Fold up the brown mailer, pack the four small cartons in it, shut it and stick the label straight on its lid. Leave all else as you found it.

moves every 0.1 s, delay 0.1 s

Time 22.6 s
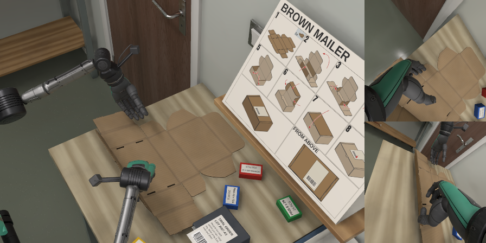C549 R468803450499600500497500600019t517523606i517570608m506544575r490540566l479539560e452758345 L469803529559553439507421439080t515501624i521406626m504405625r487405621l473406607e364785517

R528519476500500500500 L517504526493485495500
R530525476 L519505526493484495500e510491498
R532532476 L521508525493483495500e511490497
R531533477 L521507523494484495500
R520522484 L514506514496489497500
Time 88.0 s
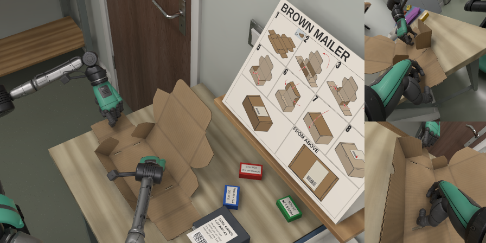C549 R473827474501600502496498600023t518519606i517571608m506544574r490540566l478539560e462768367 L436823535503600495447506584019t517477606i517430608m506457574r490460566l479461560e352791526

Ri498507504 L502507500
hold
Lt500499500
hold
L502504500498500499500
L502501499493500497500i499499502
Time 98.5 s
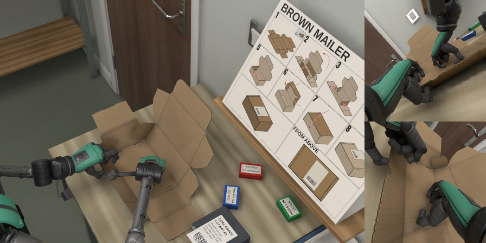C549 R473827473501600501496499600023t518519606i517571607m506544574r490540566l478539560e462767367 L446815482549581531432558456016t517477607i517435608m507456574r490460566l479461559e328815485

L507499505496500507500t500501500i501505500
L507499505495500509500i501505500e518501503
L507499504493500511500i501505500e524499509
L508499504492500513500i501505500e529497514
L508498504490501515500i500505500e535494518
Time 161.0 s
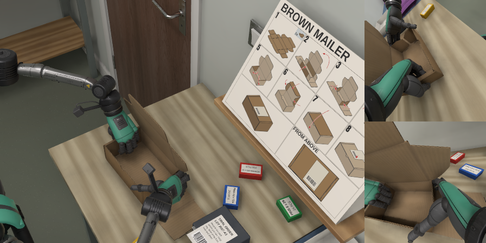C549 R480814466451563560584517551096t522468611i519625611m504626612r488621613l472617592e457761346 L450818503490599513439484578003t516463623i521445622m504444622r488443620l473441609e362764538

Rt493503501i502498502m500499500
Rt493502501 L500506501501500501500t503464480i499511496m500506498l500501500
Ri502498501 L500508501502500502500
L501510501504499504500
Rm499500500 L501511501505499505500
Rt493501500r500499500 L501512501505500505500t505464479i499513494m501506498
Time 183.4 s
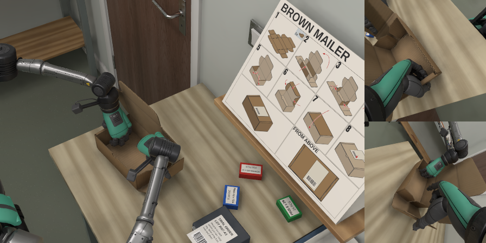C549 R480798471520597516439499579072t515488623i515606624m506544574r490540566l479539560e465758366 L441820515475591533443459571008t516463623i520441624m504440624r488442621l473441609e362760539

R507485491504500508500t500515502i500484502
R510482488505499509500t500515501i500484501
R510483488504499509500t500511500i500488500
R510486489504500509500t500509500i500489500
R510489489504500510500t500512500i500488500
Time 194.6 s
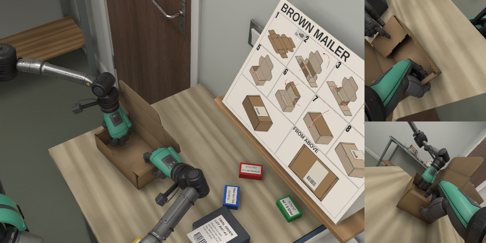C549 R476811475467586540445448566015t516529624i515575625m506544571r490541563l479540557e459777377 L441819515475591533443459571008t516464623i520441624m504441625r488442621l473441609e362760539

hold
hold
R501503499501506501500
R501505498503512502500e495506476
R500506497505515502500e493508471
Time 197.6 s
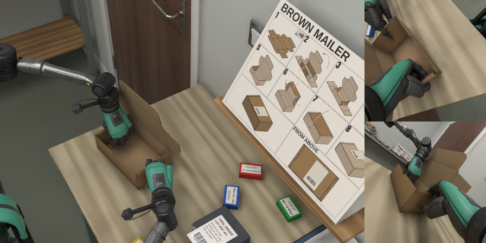C549 R476815474489576564486435575004t515538622i517569625m506545564r490543557l478542551e449784353 L441819515475591533443459571008t516463623i520440624m504440625r488442621l473441609e362760539

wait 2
R502501499500499501500t507523489i503470488
R502502500499497500500t507524489i503469488
R502502500498495500500t508524489i504468487m500500501r500500501
R502502500498494500500t507525488i503468486l500500501
R502502500498494500500t507526487
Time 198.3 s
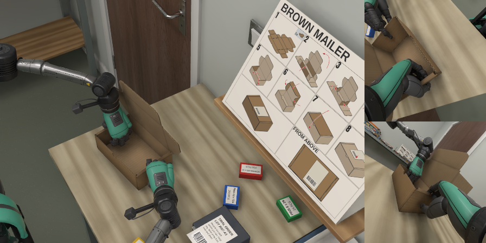C549 R476815474486578561481438576002t514539622i515567624m506545564r490543557l478542551e451784355 L441819515475591533443459571008t516463623i520440624m504440625r488442621l473441609e362760539

R503502500498494500500t509527486i506468486
R502502500498494501500t509527486i506467485
R502503500498494501500
R501503500498494500500t508528485i506466484m500500499r500500499l501500499e506495507
R500503500497494500500t507529484i506465483
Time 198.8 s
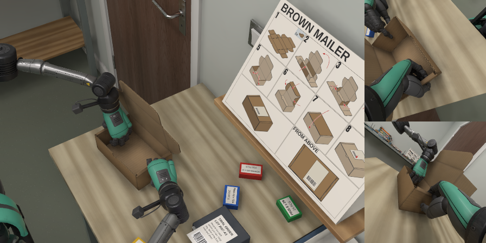C549 R476815474481580557473440575001t516540622i516567624m506545564r490543557l478542552e453783359 L441819515475591533443459571008t516463623i520440624m504440625r488442621l473441609e362760539

R500503499497494500500
R500504500497494500500
R500504500497494500500
R500504500497493500500
R499505500497495501500
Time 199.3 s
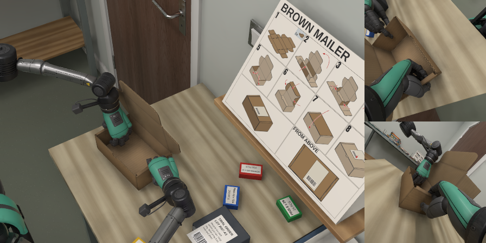C549 R477815474477583551463444574000t517541621i515565624m506544563r490543556l478542551e456780364 L441819515475591533443459571008t516463623i520440624m504440625r488442621l473441609e362760539

R499505499498497501500i507466483m500501500r500501499
hold
hold
R499506500498499501500
R499507500497499500500
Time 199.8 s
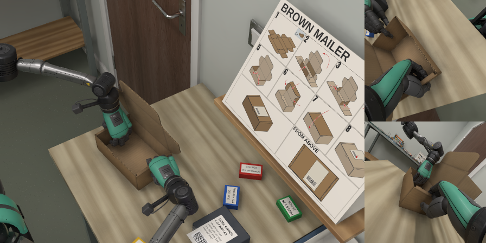C549 R477815474476583549461445574000t517542621i515565624m507545562r490543556l478542551e456780365 L441819515475591533443459571008t516463623i520440624m504440625r488442621l473441609e362760539

R499508500496499500500
R499509500495499500500
R499510500495499499500t505526486
R499511501495499499500
R499511501494499499500
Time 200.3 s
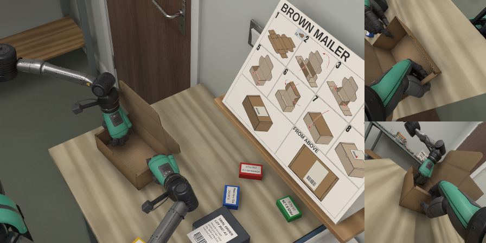C549 R477815474478586545458450576000t517543621i515563623m506545562r490543556l478542551e457778365 L441819515475591533443459571008t516463623i520440624m504440625r487442621l473441609e362760539

R499512501493499500500
R499512501493498499500t503528483
R499513501492498499500
R499513501491499498500
R499514502490499498500
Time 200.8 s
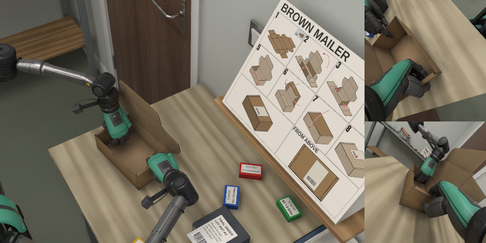C549 R477815474481590539456456578000t517545620i515563624m506544561r490543556l478542551e458777366 L441819515475591533443459571008t516463623i520440624m504440625r487442621l473441609e362760539

R498514502490498498500
R498515502489498497500
R498515502489498497500
R498516502489498497500
R498516502491499498500
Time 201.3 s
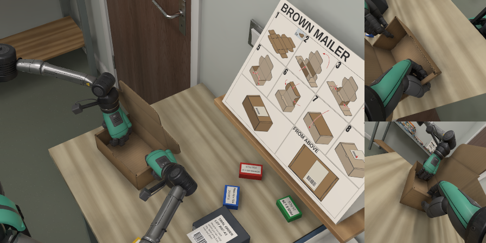C549 R477814474486595529452468582000t516546620i515564624m507543559r490543556l478542551e460773368 L441819515475591533443459571008t516463623i520440624m504440625r487442621l473441609e362760539

hold
hold
hold
R499517501t502519489i505473487
R499518501t502515492i504477490
R499519501t501512494i503480492
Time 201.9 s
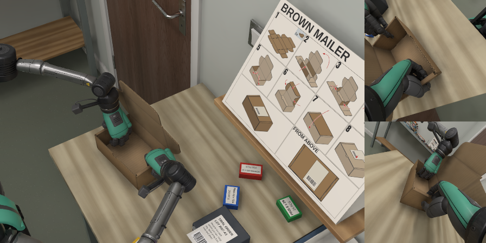C549 R477814474488596527451471582000t516545620i516564624m507543558r490543556l478542551e461772369 L441819515475591533443459571008t516463623i520440624m504440625r487442621l473441609e362760539

R499520501t501510495i503482493
Rt501508496i503484494
R499521500t501507497i503485495
Ri503486495
Rt500506498
Rt501510497i502483494
Rt501509497i502483495
R499521501i502484495
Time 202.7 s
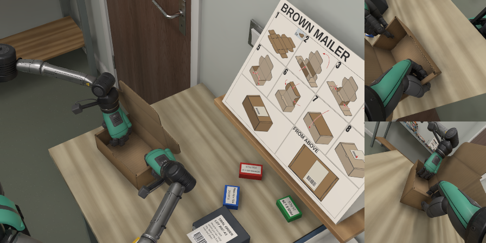C549 R477814474488596527452471582000t516545621i516564624m507544559r490543556l478542551e461772369 L441819515475591533443459571008t516463623i520440624m504440625r487442621l473441609e362760539

L500507500e502511496
Le501523493
Le501529490
L501507500e502530488
Le502530486
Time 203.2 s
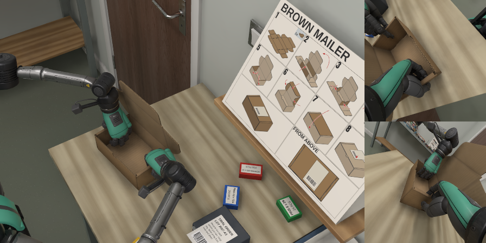C549 R477814474488596527452471582000t516545621i516564625m507544559r490543556l478542551e461772369 L441819515475591533443459571008t516463623i520440624m504440625r487442621l473441609e361767537

Le503530484
L501506500t502488497r500502499e504529482
Le505528480
Le506528479
R499520501495499501500t500504498i501491497m500500501 L501506500502499502500t501493498i500503499m500502499r500501500e505522482
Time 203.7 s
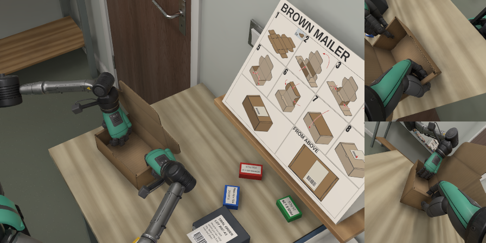C549 R477814474488596527452471582000t516545621i516564625m507544559r490543556l478542551e461772369 L441820515475591533443459571008t516463623i520440624m504440625r487442621l473441609e362782530

R499518501495498501500t500501500i500499500 L502506500502497502500t500499500i500501500m500501500r501500500e503510491
R499515501495497501500t500499500i500501500m500500501 L502504500501495502500t500501500i500499500m500499500r500499500l500499500e501501499
R500512501495497501500t500499500i500502500m500501500 L501502501500495501500t500501500i500498500m500498500r500498500l500498500
R500508501t500498500i500502500 L501500501499496500500t500501499i500497500m500497500r500497500l500497500
R500503501497498501500t500497500i500502500 L501498501498497499500i500496500m500496500r500497500l500497500
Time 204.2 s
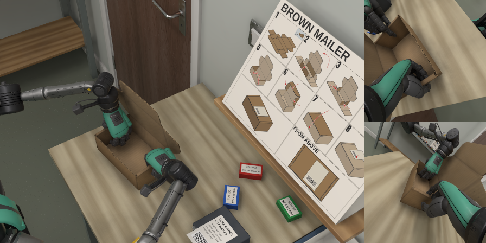C549 R477814474487596524449473582000t516543621i516567625m507544558r490543556l478542551e461772370 L441820515473592530439460568013t515466623i520439624m504439624r487440621l473439609e362787526

R500499500t500482502i500508500m500499507r500500503l500499501 L501494501496497497500t500509501i500489501m500489501r500489500l500490500
R500494500t499476503i499514500m500499513r500498506l501498505 L501489501494498494500t500519501i500485501m500485500r500489500l499487501
R500488500t499473503i499518501m499501515r500498504l500498504e503490501 L500484501490499490500t500522501i500481501m500483500r500485501l499481501
R500484500t499478501i499517500m500500509r500498505l501498504 L498479500486500486500t500520501i501482501m500483500r500482501l500480500
R500482499i500509500m500501504r500499504l500498503 L497472501483498484500i501489500r500485500
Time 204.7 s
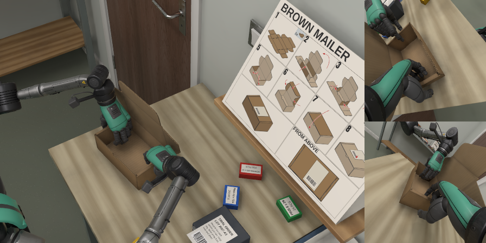C549 R478810474486596522448474581036t515514624i515586626m506543573r490541561l479539555e462769371 L442813514486598515433479571056t515488624i520417625m504418625r487422622l472417610e356788528

R500482499t500492500i500502500r500499505 L495467501483494483500r500490499l501494499e475509500
R501481498499501500500i500498500r500500502l500500502 L494466502486490486500l500498499e479511497
R500480497498503500500r500500502 L493469500492487491500e484508497
R497480494497508499500i500499500 L492473499496483496500
R493479490494516498500l500501501 L490476498499480498500
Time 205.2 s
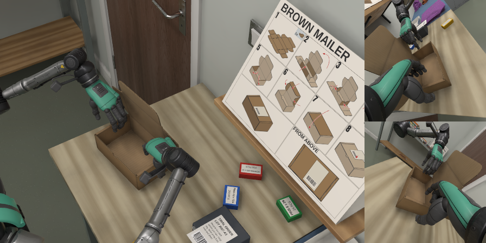C549 R477800472488597521452476585045t515506624i515588625m506544574r490540566l479538558e463764368 L439797514507600496419508558067t515494625i521412625m504412625r487412621l473413610e346791527

R490481488492521497500 L488481497499478499500
R489483488492522497500 L488486497499479500500l499497499
R490486489493521498500 L490490497500481500500e495510492
R492488491494519498500 L492492498500484500500e512526473
R495493494496511499500 L495496499500490500500e516526472
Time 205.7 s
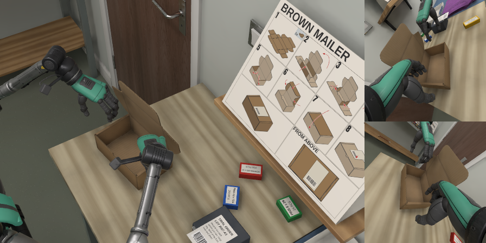C549 R473792466499599510485490598045t515506624i515588626m506544574r490540566l478539559e463756357 L434789513509600498404510527067t515494625i521412625m504412625r487412621l473413610e342796523

R499497497498504500500 L498499500500496501500
hold
hold
R499500501
hold
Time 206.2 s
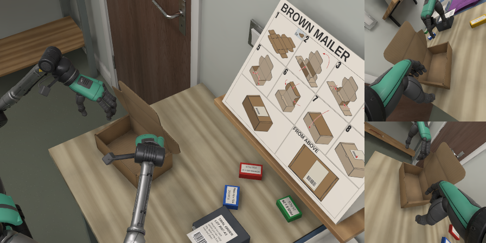C549 R473791466499600509489491599045t515506624i515588626m506544574r490540566l478539559e463755356 L433789513509600498403509523067t515494625i521412625m504412625r487412621l473413610e345799520

hold
L499500500
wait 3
Lt500501500i500499501m500502500
Lt500505500i498494501m500514496r500508499l499498500
Lt500511500i496488500m501536478r500528490l502519501
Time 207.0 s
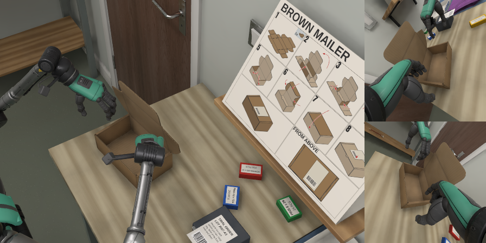C549 R473791466499600509489491599045t515506624i515588626m506544574r490540566l478539559e463755356 L433789513508600498403509523068t515496625i521410626m504416624r487413621l473412610e345799520

Lt500515499i495485498m502540460r502545467l506544486
Lt500513498m502527458r503537451l507548462
Li498495498m501510471r502519460l503527451
Lm501501489l500504466
Lm500501495r500501496l499497486
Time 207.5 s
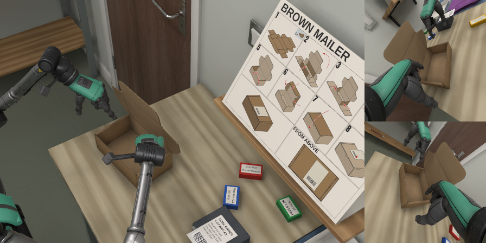C549 R473791466499600509489491599045t515506624i515588626m506544574r490540566l478539559e463755356 L433789513508600498403509523071t515512623i516395624m506456577r490460572l479463568e345799520

Lm500500498r500500498
Lr500499496l501500498
hold
Lr500500498
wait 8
R500500500
hold
hold
hold
hold
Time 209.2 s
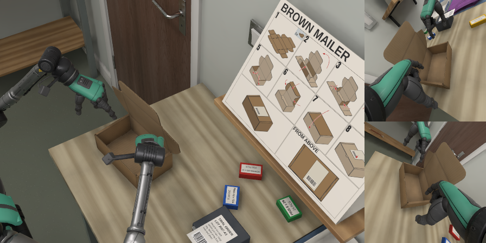C549 R473791466499600509489491599045t515506624i515588626m506544574r490540566l478539559e463755356 L433789513508600498403509523072t515512623i516395623m506456574r490460567l479460560e344799520

hold
hold
hold
hold
L500500499
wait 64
R498505480499492499500t500503500i500498500 L491500512499500499500t500493502i500506502
R496511460498484499500t500509500i500491500m500500499r500500498l501500499 L482501524499500498500
R494513449498480499500t500504500i500497500m500500501r500500499l501500500 L477501529
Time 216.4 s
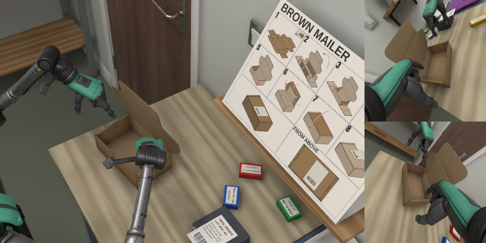C549 R472793458499600507478493597040t515509624i515585626m506544574r490540566l479539559e461756351 L430790517510599497403510523065t515508624i516399625m506456574r490460567l479460560e340800520

R494513448498479499500t500498500i500502500m500500501r499500500e485496468 L477501529500500498500i499502500
R495513448497478499500r500500501l500500501e485494471 L477501530500500497500
R495513449497478499500 L477501530
R494514449497478499500 L478501529499500498500
R494514449497479499500 L478501530499500498500e487502497
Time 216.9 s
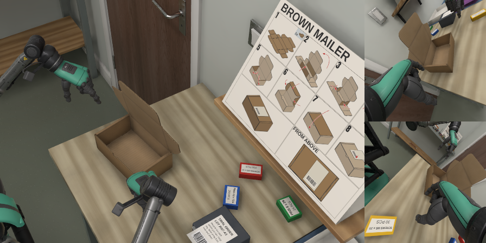C549 R470799435499600504448496585043t515507624i515587626m506544574r490540566l479539559e455754339 L419790531514599497404514523062t515505625i515401625m506456574r490460567l479460560e331799520

R495514449497479499500 L478501530500500498500
R495513452497480499500 L479502527500500498500
R497508468498487500500 L486501517
R498503487499494500500
hold
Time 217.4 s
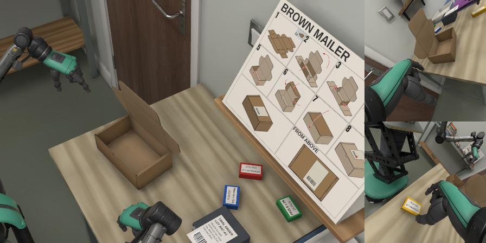C549 R467805414500600501425499566043t515507624i515587626m506544575r490540566l479539560e447751329 L410791543518598496404518523062t515505625i515401625m506456574r490460567l479460560e325800518

L501500500
hold
hold
R499499499
R499499499
hold
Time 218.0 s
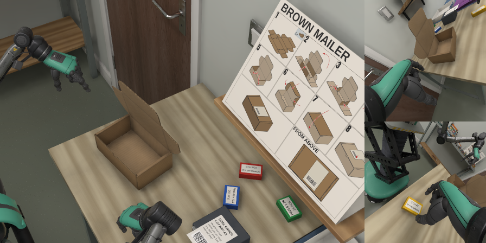C549 R467805414500600500425500566043t515507624i515587626m506544575r490540566l479539560e447751329 L410791543517598496404518523062t515505625i515401625m506456574r490460567l479460560e325800519

hold
R499517499t500503500i500498500
R499534499t500506500i500496500
R499539499
R500530500500501500500t500505500i500496500
R500521500t500503500i500495500
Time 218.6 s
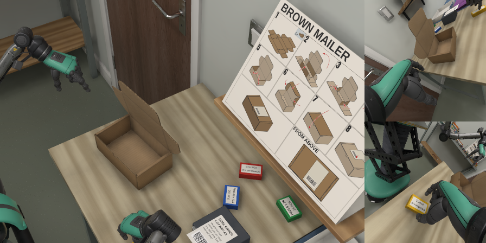C549 R467817413500600500425500566036t515512624i515583626m506544575r490540566l479539560e447754329 L410791543517598496404517523062t515505625i515401625m506456574r490460567l479460560e325800519

R500514500t500503500
R500507500t500503500i500495500
Rt500504500i500495500
Rt500504500i500494500
Rt500504500i500494500
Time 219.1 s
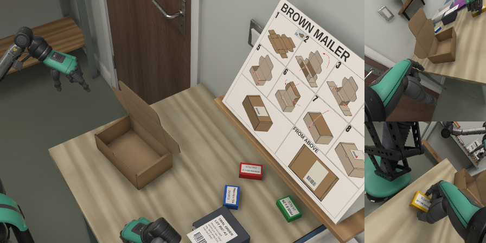C549 R467822413500600500425500566029t515516624i515577626m506544575r490540566l479539560e448755330 L410791543517598496404518523062t515505625i515401625m506456574r490460567l479460560e325800519

Rt500504500i500499500
Ri500495499m500500499
Rt500509499i501490498m500500497r500500498l500500498
Rt501514498i502484497r500500497
Rt501514497m500500497l501500497
R499498500t501516497i502484497m500500497r500500497
R499491500m500500497r500500497l501501498
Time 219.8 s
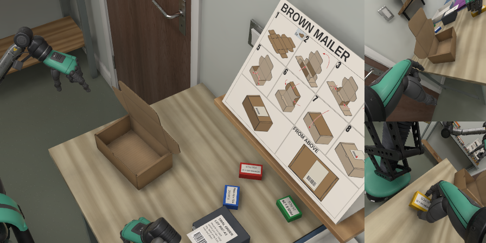C549 R467822413500600500425500566025t515518625i515573625m507544571r490540564l479539557e448755330 L410791543517598496404518523062t515505625i515401625m506456574r490460567l479460560e325800519

R500479500t501515497m500500497l500500498
R500461500m500500497r500500497l500500498
R499451500
R499462500m500500497r499500497l500501498
hold
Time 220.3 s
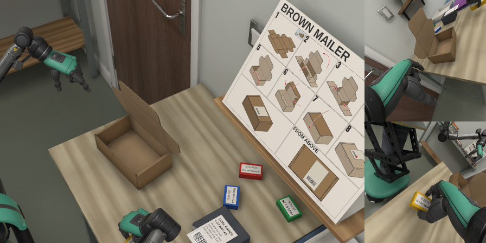C549 R467808413500600500425500566025t515519624i515573626m507544567r491540560l479540554e447752328 L410791543517598496404518523062t515505625i515401625m506456574r490460567l479460560e325800519

R500498500m500500497r500501498l500501498
hold
hold
Rm500501499r499501499l500501499
R502496509500506500500
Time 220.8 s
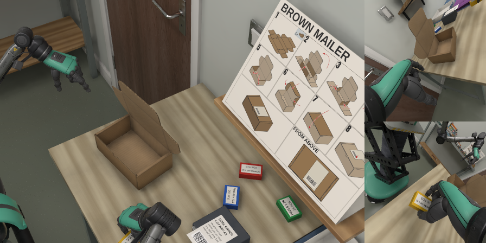C549 R467804413500600500425500566025t515519624i515573626m507544563r490541557l479541552e447751328 L410791543517598496404517523062t515505625i515401625m506456574r490460567l479460560e325800519

R507490527500518500500e507498507
R510487541500528500500r500501499
R510487546500531500500
R508489546501531500500
R506490546501531500500
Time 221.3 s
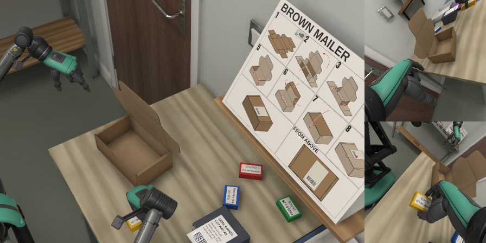C549 R471800429500600499455501589025t515519624i515573626m507545563r490542556l478542551e451752333 L410791543517598496404517523062t515505625i515401625m506456574r490460567l479460560e325800519

R503493545501530500500
R502495545501530500500
R500496545500530499500
R499495546500530499500
R496497545501529499500
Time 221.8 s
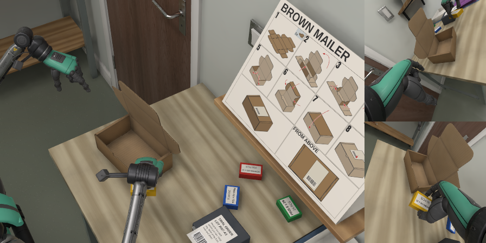C549 R472797455499600499511501599025t515519624i515573626m507545563r490542556l478542551e460755348 L410791543517598496404517523062t515505625i515401625m506456574r490460567l479460560e325800519

R496498545501529499500
R493500546501529500500e513504548
R491500547501530500500e511504555
R489505547501531499500e507506560
R487513546500531499500e501510563
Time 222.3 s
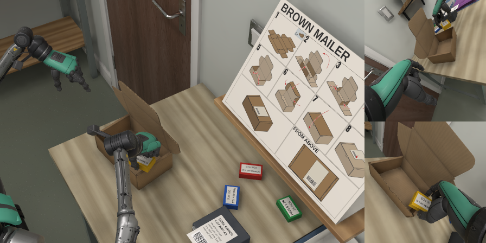C549 R469798475499600500554501584025t515519624i515573626m507545563r490542556l478542551e465757367 L410791543517598496404517523062t515505625i515401625m506456574r490460567l479460560e325799519

R490522536500524499500e496512551
R496532521500513499500e495515527
R502538507e495516508
R503539501e496516501
R502532501e496513499
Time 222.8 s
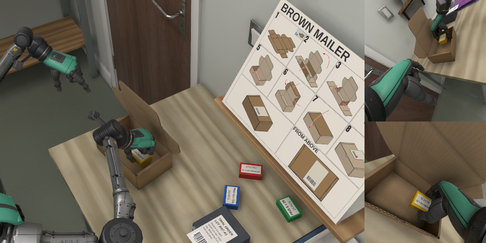C549 R467814488500600500575500566025t515519624i515573626m507545563r490542556l478542551e463765387 L410791543517598496404518523062t515505625i515401625m506456574r490460567l479460560e325800519

R500523501e497510499
R500511501
hold
hold
hold
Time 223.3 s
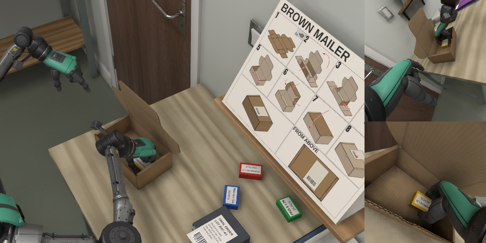C549 R467821488500600500575500566025t515519624i515573626m507545563r490542556l478542551e462767387 L410791543517598496404518523062t515505625i515401625m506456574r490460567l479460560e325800519

hold
Rt501512498i501488498
Rt500504500i500496500
Rt500499500i500501500
R500497500t500498500i500501500
R499487500t500498500i500502500
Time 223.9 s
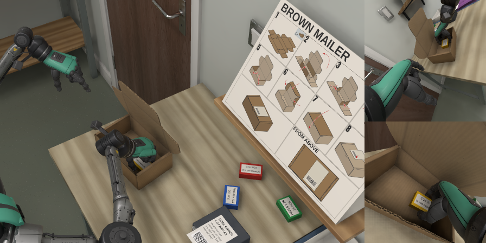C549 R467821488500600500575500566027t515517625i515575626m507545563r490542556l478542551e462767387 L410791543517598496404518523062t515505625i515401625m506456574r490460567l479460560e325800519

R499474499t500498500i500502500
R497459497t500495500i500506500m500500502r500499501l500499501
R497451493500499500500t500490500i500510500m500499506r500497503l500500503e506480496
R504456483500496500500t500486500i500514500r500498506l500499503e507479482
R514471470500493500500t500483500i500516500m500500506l501497504e506484466
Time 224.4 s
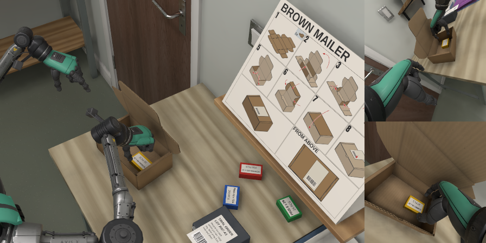C549 R467801485501600500574499568042t515507625i515586626m507544568r490540559l478541553e465760384 L410791543517598496404518523062t515505625i515401625m506456574r490460567l479460560e325800519

R525485460500490501500t500484499i500516499m500500506l501498505e502490453
R533492456500488501500r500500502l500500503e498492448
R538496458500487500500t500496500m500500503r500500502l500501503
R541499463500487500500r500500502l500500502
R545499468499487500500r500500502
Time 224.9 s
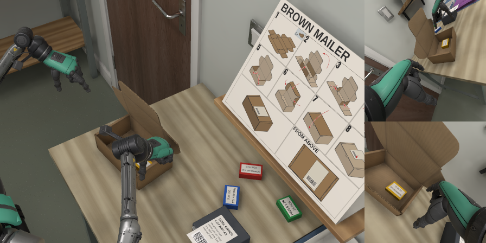C549 R484797465500600500558500581066t515491624i515602625m507544574r490540564l478540559e464756360 L410791543517598496404518523062t515505625i515401625m506456574r490460567l479460560e325800519

R546499472500487500500r500500502
R531499482500491500500
hold
hold
hold
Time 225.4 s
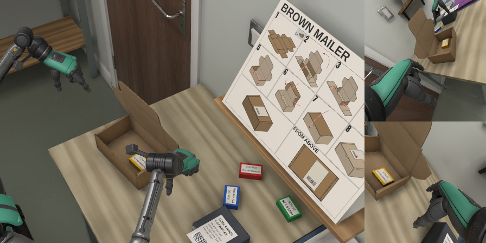C549 R496797457499600500548500588066t515492624i515602625m507544574r490540566l478539559e462755354 L410791543517598496404517523062t515505625i515401625m506456574r490460567l479460560e325800519

Rm500500501
hold
B502497502
B509489509
B518478518
B527468526
